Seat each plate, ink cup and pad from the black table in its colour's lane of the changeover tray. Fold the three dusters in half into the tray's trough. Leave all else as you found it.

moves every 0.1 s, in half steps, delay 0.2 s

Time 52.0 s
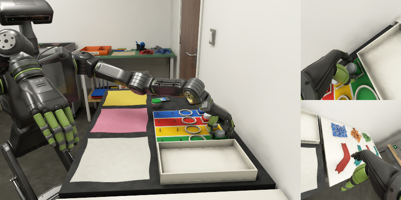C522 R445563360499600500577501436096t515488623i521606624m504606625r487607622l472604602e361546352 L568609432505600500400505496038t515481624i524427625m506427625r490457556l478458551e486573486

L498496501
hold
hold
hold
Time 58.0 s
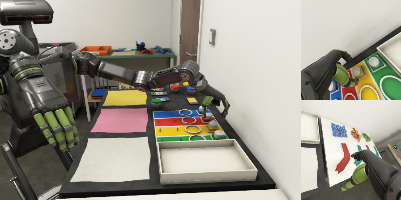C522 R446563360499600500577501436096t515488623i521606624m504606625r487607622l472604602e361546352 L566597453505600501400505494066t515493624i523413625m507413625r490460566l479461559e490576504

L495498572e499506564
L495498572500498500500e500500562
L495496572
L495496572
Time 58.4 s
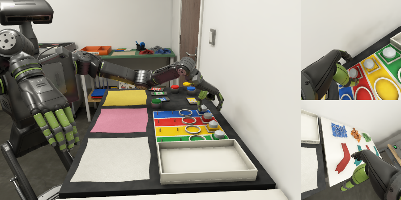C522 R446563360499600500577501436096t515488623i521606624m504606625r487607622l472604602e361546352 L565596471505600500400505493066t515493624i523413625m507413625r490460566l479461559e489579522

L494496571500500503500
L494496571
L495496570500498500500
L495496570500498500500
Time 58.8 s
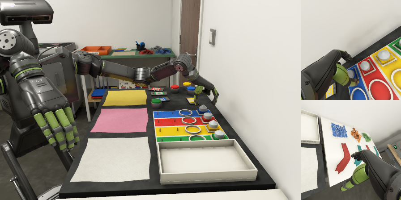C522 R446563360499600500577501436096t515488623i521606624m504606625r487607622l472604602e361546352 L563596486504600500400504493066t515493624i523413625m507413625r490460566l479461559e487579535

L495496572
L495496572
L494496571
L492496572500498500500
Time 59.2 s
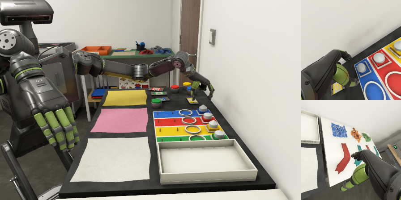C522 R446563360499600500577501436096t515488623i521606624m504606625r487607622l472604602e361546352 L563596500504600500400504492066t515493624i523413625m507413625r490460566l479461559e484578544

L492496572
L494496571
L495496572
L495498572501498502500e471446552
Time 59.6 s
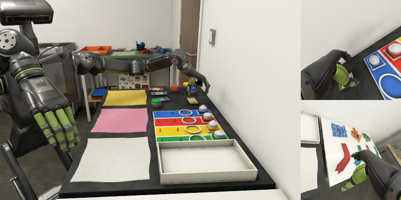C522 R446563361499600500577501436096t515488623i521606624m504606625r487607622l472604602e361546352 L561596517504600500400504492066t515493624i523413625m507413625r490460566l479461559e476571560

L494498571e468426552
L493502566e466392546
L494510553e471376528
L496526535
